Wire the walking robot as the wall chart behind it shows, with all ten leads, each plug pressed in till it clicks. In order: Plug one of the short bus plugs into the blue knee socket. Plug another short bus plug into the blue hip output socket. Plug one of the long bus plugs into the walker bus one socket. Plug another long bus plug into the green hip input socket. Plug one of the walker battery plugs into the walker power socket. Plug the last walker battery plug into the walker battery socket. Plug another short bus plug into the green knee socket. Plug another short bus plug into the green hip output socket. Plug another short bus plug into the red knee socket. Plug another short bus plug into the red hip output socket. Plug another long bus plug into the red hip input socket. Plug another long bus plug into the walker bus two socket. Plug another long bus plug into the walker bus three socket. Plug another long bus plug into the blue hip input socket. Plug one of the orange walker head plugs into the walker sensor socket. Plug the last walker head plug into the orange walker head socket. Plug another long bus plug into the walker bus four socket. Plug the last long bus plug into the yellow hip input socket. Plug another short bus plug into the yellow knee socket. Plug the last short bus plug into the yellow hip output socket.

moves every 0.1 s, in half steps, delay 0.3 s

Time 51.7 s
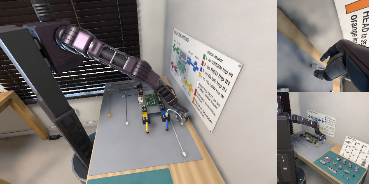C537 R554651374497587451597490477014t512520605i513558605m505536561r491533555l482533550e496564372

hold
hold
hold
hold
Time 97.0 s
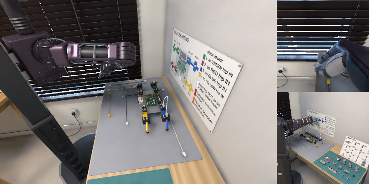C537 R419612450438577517527500596003t514527605i514549606m506538553r491536547l482535543e478547374

B493514457
B495510469
B497506482
hold
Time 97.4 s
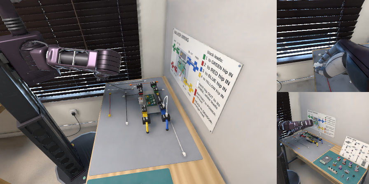C537 R419612442442577527542500591003t514527605i514549606m506538553r491536547l482535543e465547358

hold
hold
hold
hold
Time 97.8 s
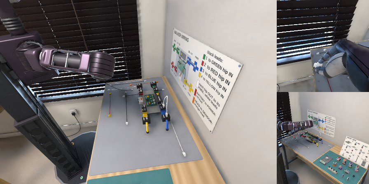C537 R420612440443577529545500589003t514527605i514549606m506538553r491536547l482535543e462547355

hold
R506492490503496495500
R515484479508492490500
R524480481512486484500
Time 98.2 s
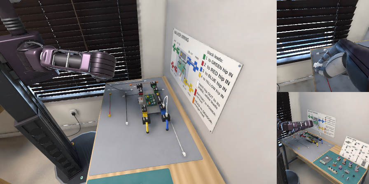C537 R420612440443577529545500589003t514527605i514549606m506538553r491536547l482535543e462547355

R530482490515480479500
R535484499517478477500
R536486503519478476500
R535488505519476476500
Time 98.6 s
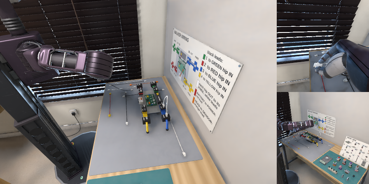C537 R425608437448580530536489593003t514527605i514549606m506538553r491536547l482535543e461543349

R535490505519476478500t502511496i501490496
R536490505519474478500t502513495i501488495
R537492500519474478500t502515495i502486495
R536494495517472479500t501516494i503484493
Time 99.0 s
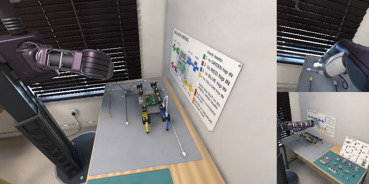C537 R431606438455583532520474595003t514527605i514549606m506538553r491536547l482535543e460542346

R536496486513472478500t501518493i503482492
R535498476508472477500t502520492i504480491
R536500465505474474500t501517494i500482493
R533504454499478471500t503510497i497488495
